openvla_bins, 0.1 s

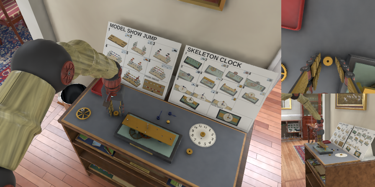R -118 87 1039, -1 63 77, 98 17 -12, 39. Base. Camera 895, 1 -64 -77

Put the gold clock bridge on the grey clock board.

128 122 120 128 135 136 132 128 128 128
